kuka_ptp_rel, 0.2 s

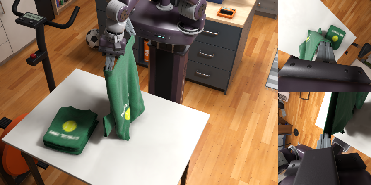R joints -18 -1 3 138 -121 -35 119, 315 12 1256, 12 57 -82, 55 -72 -42, 2. L joints -15 36 -8 87 1 48 -138, 565 48 1255, 27 -9 -96, 44 -88 20, 3. Torso joints 883. Base. Camera 1300 578 1984, -63 -35 -69, -47 88 -1

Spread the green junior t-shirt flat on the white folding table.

R: PTP_REL {A1 -0.18, A2 0.73, A3 -0.10, A4 -0.12, A5 -1.33, A6 0.06, A7 1.99}
R: GRIP(0.0)
L: PTP_REL {A1 -0.11, A2 0.36, A3 0.15, A4 -0.26, A5 0.38, A6 0.53, A7 -3.09}
L: GRIP(1.4)
